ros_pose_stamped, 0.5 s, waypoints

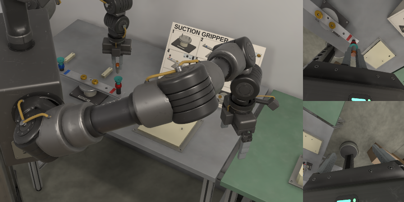R 574 -268 418, 0 0 -100, 0 -100 0, 110. L 384 391 212, 0 0 -100, 95 -32 0, 15. Base. Camera 104 -1017 1311, 22 71 -67, 96 -26 3
right_pose: {position: {x: 0.5739, y: -0.2679, z: 0.4177}, orientation: {x: -1.000, y: 0.000, z: 0.001, w: 0.000}}
right_gripper: {position: 0.1100}
left_pose: {position: {x: 0.3838, y: 0.3914, z: 0.2117}, orientation: {x: 0.811, y: 0.585, z: 0.000, w: 0.001}}
left_gripper: {position: 0.0146}
base: {forward: 0.0000, left: 0.0000, turn_left: 0.000}

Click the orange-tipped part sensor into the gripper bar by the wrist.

right_pose: {position: {x: 0.5735, y: -0.2676, z: 0.4180}, orientation: {x: -1.000, y: 0.000, z: 0.000, w: 0.000}}
left_pose: {position: {x: 0.3457, y: 0.4183, z: 0.1774}, orientation: {x: 0.814, y: 0.581, z: -0.004, w: -0.002}}
left_gripper: {position: 0.0003}
base: {forward: 0.0001, left: 0.0000, turn_left: 0.000}
